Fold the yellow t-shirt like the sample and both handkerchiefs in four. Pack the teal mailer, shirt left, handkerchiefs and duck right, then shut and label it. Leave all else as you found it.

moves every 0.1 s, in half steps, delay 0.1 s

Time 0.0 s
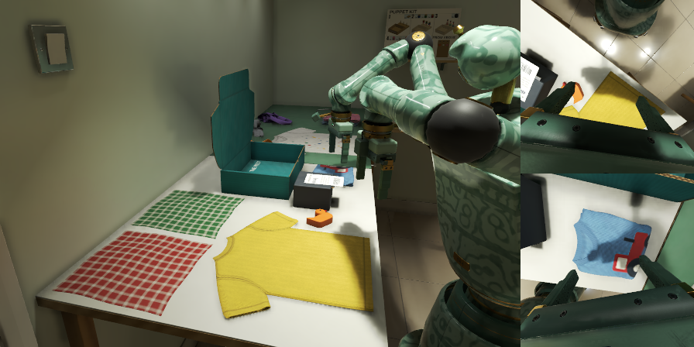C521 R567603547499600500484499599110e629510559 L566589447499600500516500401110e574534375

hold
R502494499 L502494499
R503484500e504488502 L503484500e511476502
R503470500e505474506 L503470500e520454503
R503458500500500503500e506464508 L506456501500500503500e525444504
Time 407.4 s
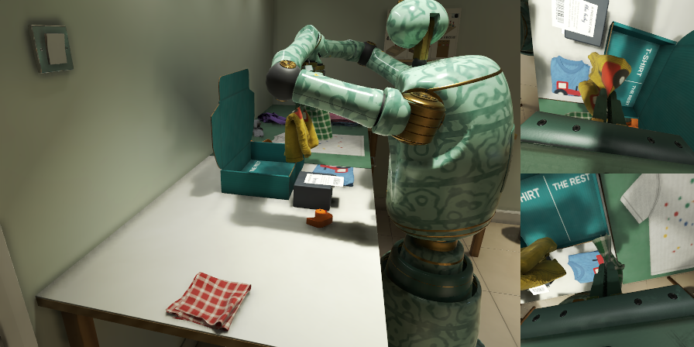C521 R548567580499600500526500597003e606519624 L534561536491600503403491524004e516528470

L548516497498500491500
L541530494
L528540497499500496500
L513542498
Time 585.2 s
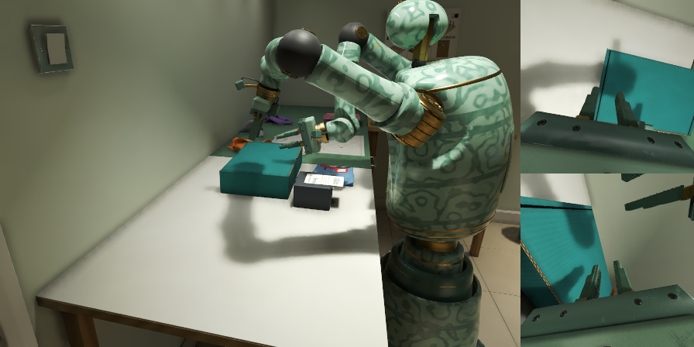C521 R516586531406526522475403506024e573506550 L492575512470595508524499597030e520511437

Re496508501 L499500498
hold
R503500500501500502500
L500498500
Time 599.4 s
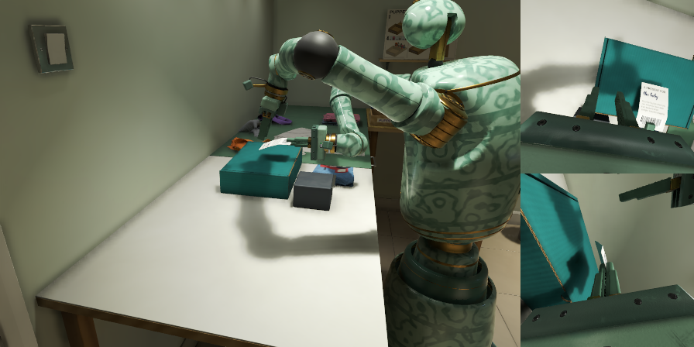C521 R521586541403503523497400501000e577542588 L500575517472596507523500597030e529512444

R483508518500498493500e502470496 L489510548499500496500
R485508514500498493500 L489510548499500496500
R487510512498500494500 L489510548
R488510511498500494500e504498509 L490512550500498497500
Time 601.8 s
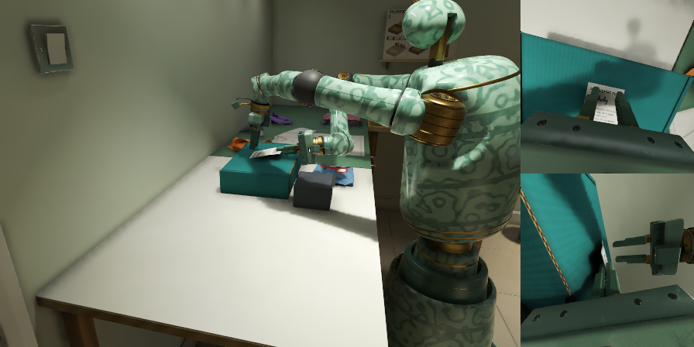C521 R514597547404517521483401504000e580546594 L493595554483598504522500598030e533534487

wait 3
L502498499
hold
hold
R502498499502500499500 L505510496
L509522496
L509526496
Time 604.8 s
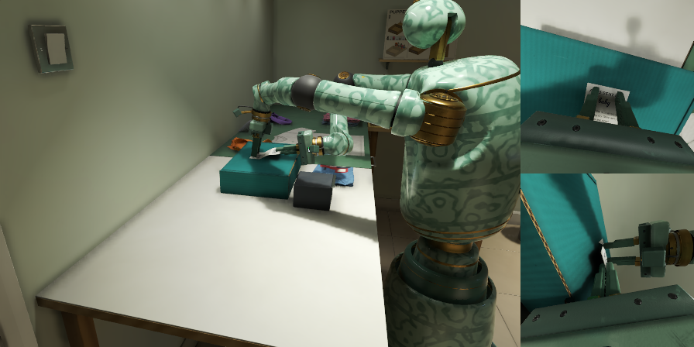C521 R513597547404517521483402503014e580545594 L494602554484599504522500598030e532537486

R504496499
R508496497
R518494494
R531494494
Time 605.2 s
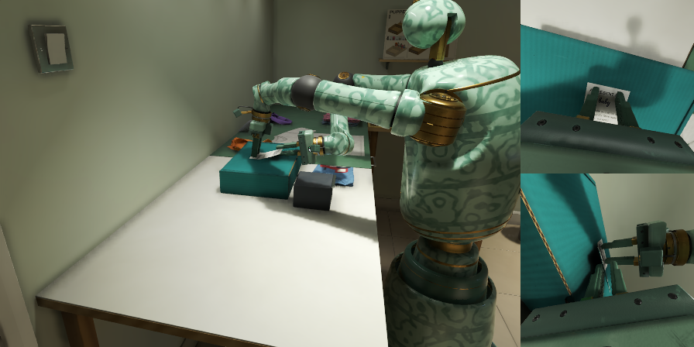C521 R515596547404517520483401504013e581546595 L494602554484599504522500598030e532538486

R538496494 L500504500
R539494496500500497503e506506511 L500506500
R532492503499498496500e507490512
R524488512498496494505
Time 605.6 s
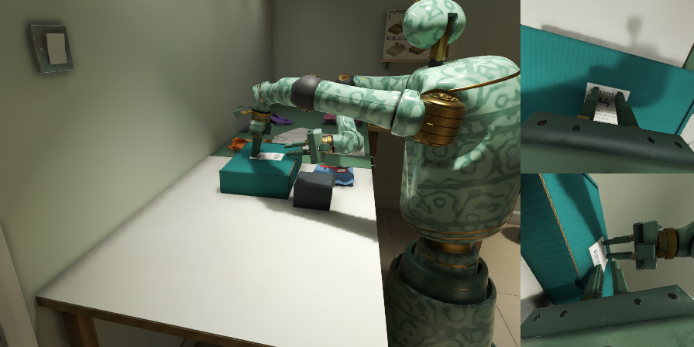C521 R524595547404519519481402504021e582547597 L494602554484599504522500598030e532538486

R526482525497492490500
R535476536498490484506
R538474547498488481500e561442564
R536474551498488481505e579456578
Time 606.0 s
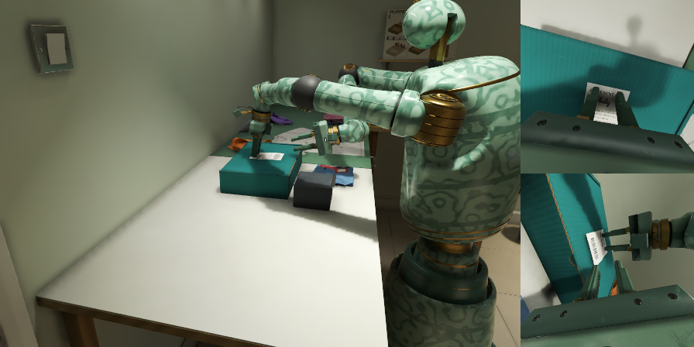C521 R530591553405529513472404503027e591536607 L494602554484599504522500598030e532538486

R531474554497486482500e596470581
R526476551497488482500e598480574
R518480541498490487500e583490553
R510488527498494491500e555496533
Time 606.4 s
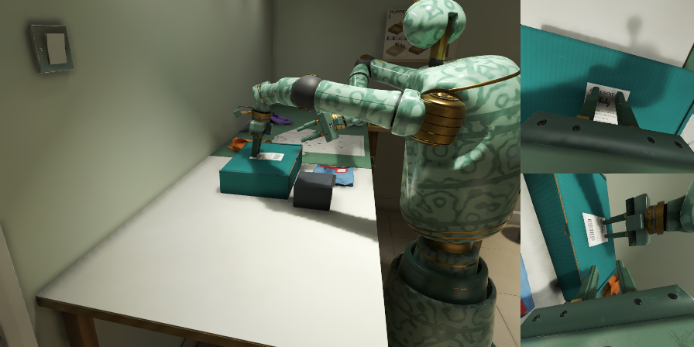C521 R535586564408539504461408502032e609532622 L494602554484599503522500598030e532538486

R504492515
R501498504500500500503
R500500500500500500500
hold
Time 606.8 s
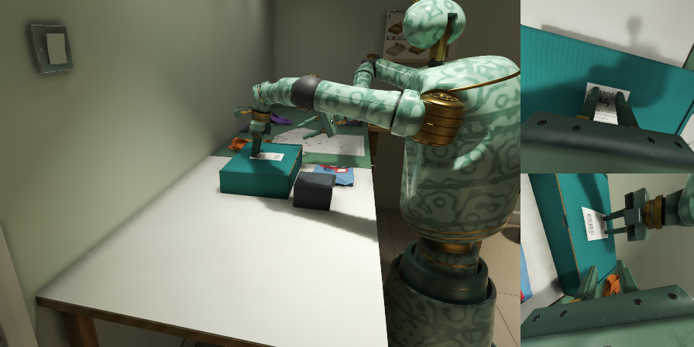C521 R536585566409541503459409501035e613532624 L494602554484599503522500598030e532538486

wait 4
R497500500
hold
hold
R498500501
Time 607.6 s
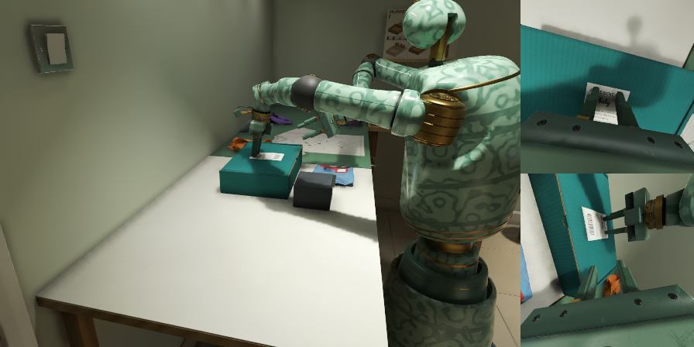C521 R536585566409541503459409501035e613531624 L494602554484599503522500598030e532538486

hold
L500504500
L502496499
L506486498500502503500
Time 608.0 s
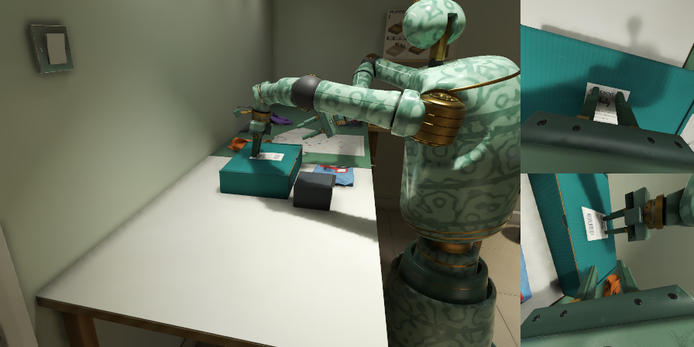C521 R535585566409541503459409501035e613531624 L494602553484599503522500598030e532538486

L519478496
L531482492501500502500
L538494491
L537506492
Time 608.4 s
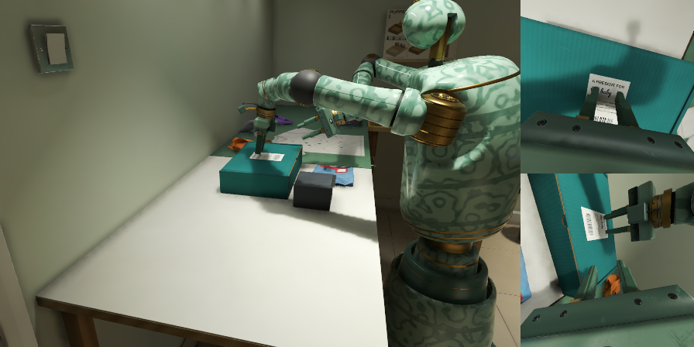C521 R535585566409541503459409501035e613531624 L499599552482598504522500597030e531533482

L525512494
L512512496
L503508498
hold
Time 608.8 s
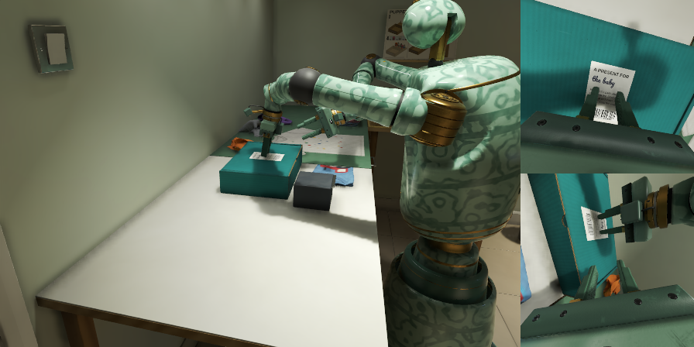C521 R535585566409541503459409501035e613531624 L503602552482598504522500597030e530533481

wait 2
L500500500
L501504502499498498500
L503506500
L502508499
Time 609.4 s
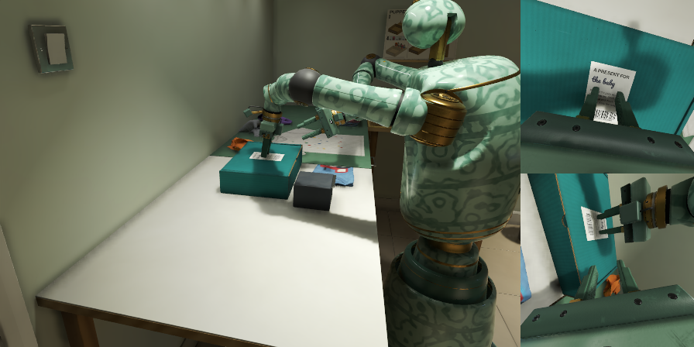C521 R535585566409541503459409501035e613531624 L503602552483599503521500598030e530533481

L502510499
hold
L502508499
hold
hold
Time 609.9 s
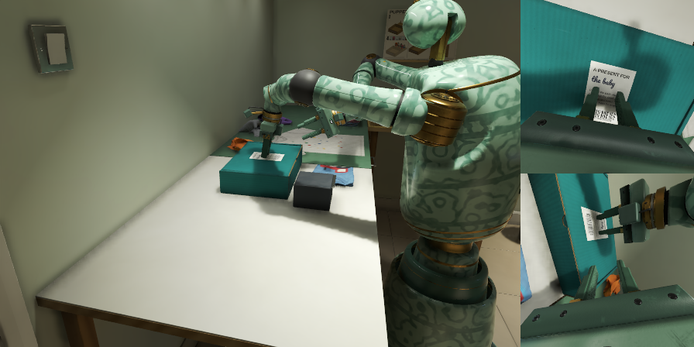C521 R535585566409541503459409501035e613531624 L503602552483598504521500598030e530534481

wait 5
L503496498500502500500
L508486497
L519480496
L534482492
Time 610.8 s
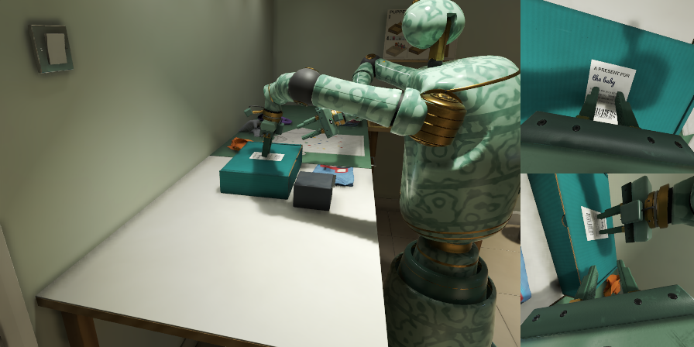C521 R535585566409541503459409501035e613531624 L505600551483598504522500598030e530532480

L543494490
L541506492
L527512492
L512512496
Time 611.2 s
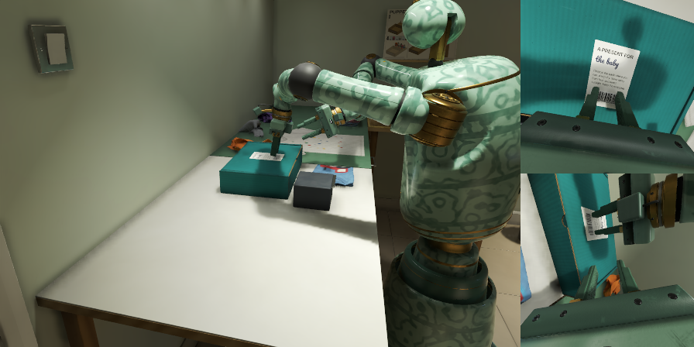C521 R535585566409541503459409501035e613531624 L512601550483598504522500598030e529529478

hold
hold
hold
L502500499
L502504499
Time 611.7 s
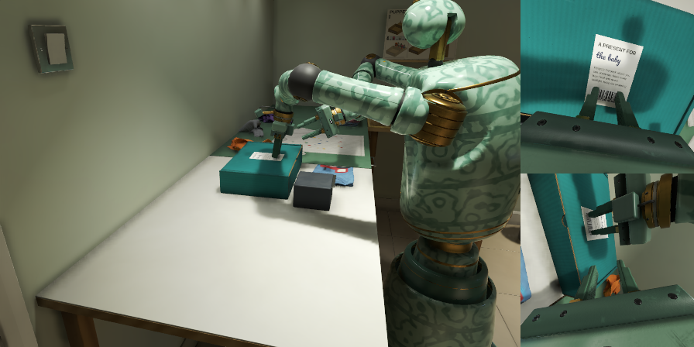C521 R535585566409541503459409501035e613531624 L512602550483598504522500597030e529530478

L500506500
L500506500
L502506499
L502508499
hold
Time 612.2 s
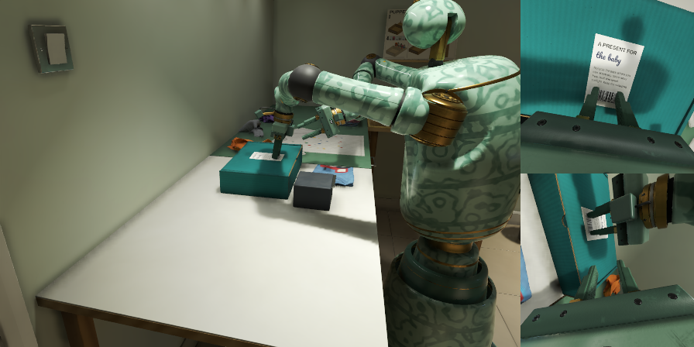C521 R535585566409541503459409501035e613531624 L512603550483598504522500597030e529530478

hold
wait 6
R501496502 L502498499
R502494503500500497506 L502488499499498498503
R504490505501500494500 L500472497
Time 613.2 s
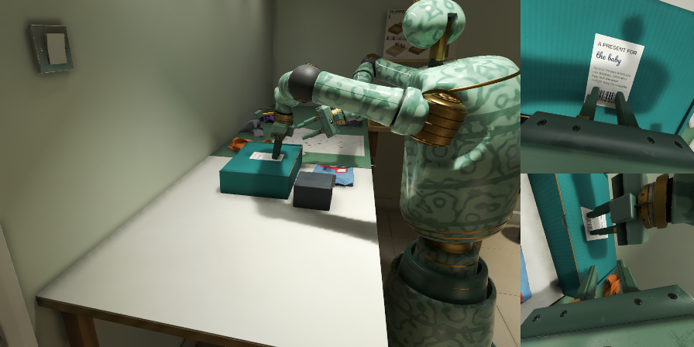C521 R535584566409542503458409501041e613531624 L512602550484599503522500598030e529530478

R506484508500500493509 L500460493501500502509
R508478511499500488500 L500452483
R509476516499498486505 L500448473501500504516
R512472519500498483500 L501446454499500506500
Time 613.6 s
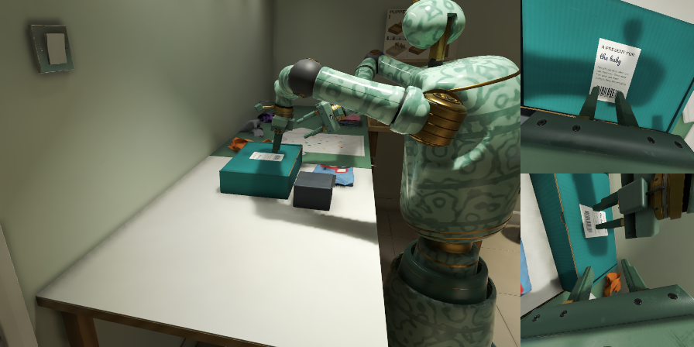C521 R537581568412547502453412501055e618524625 L512594547483598504522500598044e529524473

R514472522501500482506 L501444439502500506508
R514472522500500480500e541464502 L501446429502500506500e497450427
R512472523500498480505e541478504 L502450426501500504507
R514472525498498481500e539488506 L502454426500500503500
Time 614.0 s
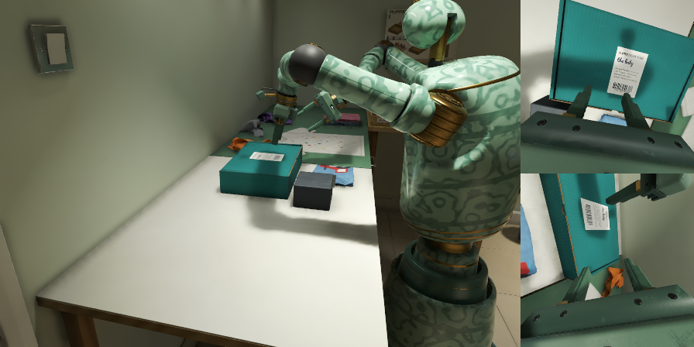C521 R539576573419559502441419501066e627517625 L512583534478597506522499598061e529514458

R514474525498498481506e535494506 L502454426500500503508
R515476524500498480500e530490503 L503458425
R515476524500498480504e526488501 L502458423498500501506
R515478524500500483500e523490500 L503464425
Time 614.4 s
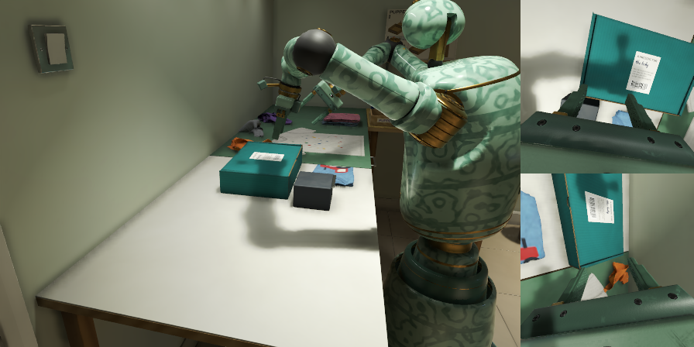C521 R542570578428569500431428500076e634515626 L512574519476597506522499598075e530509442

R514482522501500484503e517498502 L504470429497502500503
R512486519500500487500 L503476440
R508488514499498488500 L502482453
R506492511 L500488467500500500500
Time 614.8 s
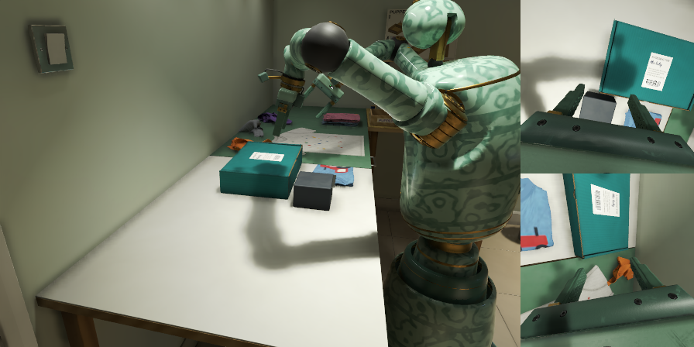C521 R545567583436577500423436500079e637515627 L513568505475597506523500597078e533508429

R505496506501500494500 L502494479
hold
L500498497
hold
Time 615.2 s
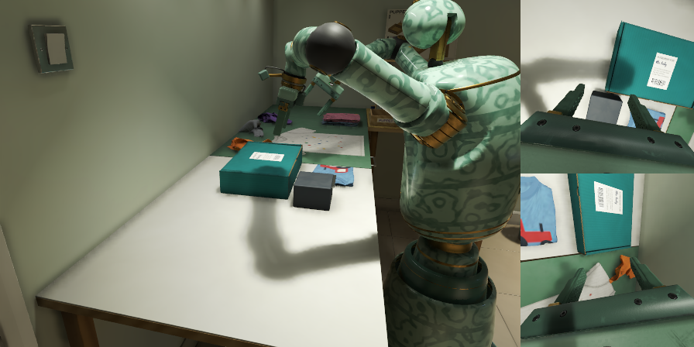C521 R545566584439579499421439499079e638514627 L513566502475597506523500597078e534508426

hold
hold
hold
R502498499
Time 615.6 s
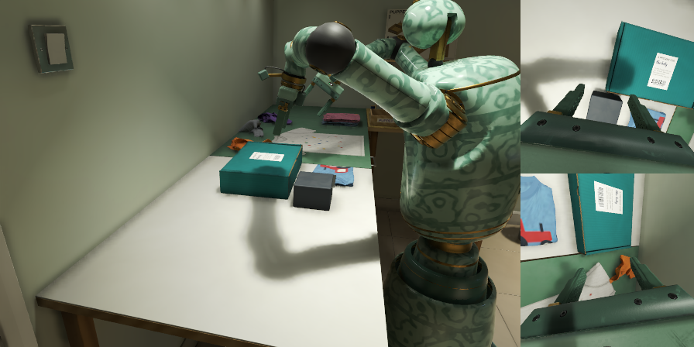C521 R545566584439579500421439499079e638514626 L513566502475597506523500597078e534508426

hold
hold
hold
hold
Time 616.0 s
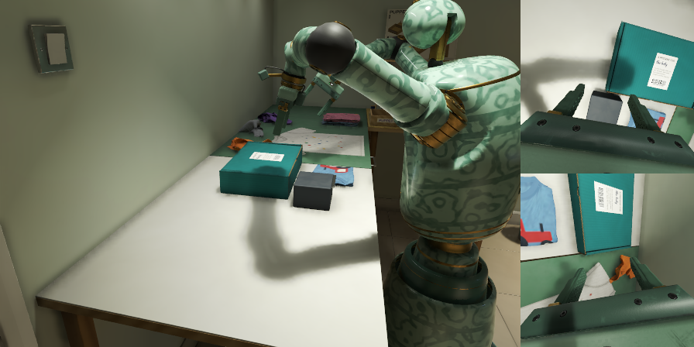C521 R545566584439579500421439499079e638514626 L513566502475597506523500597078e534508426

done
